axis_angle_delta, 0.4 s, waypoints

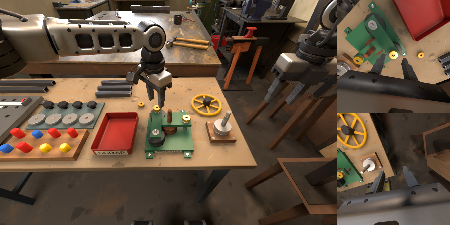R 420 -323 982, 0 0 -100, -10 -99 0, 50. L 486 45 919, 0 0 -100, 73 68 0, 46. Base. Head 0 46. Camera 121 0 1232, 70 0 -72, 0 -100 0

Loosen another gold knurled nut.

right position: 0.0 0.0 0.0; rotation: -0.59 -0.13 0.80 0.1
left position: -0.1 0.0 -3.5; rotation: 0.03 0.07 1.00 1.2
base: 0.0 0.0 0.0
head: 0.1 -0.2
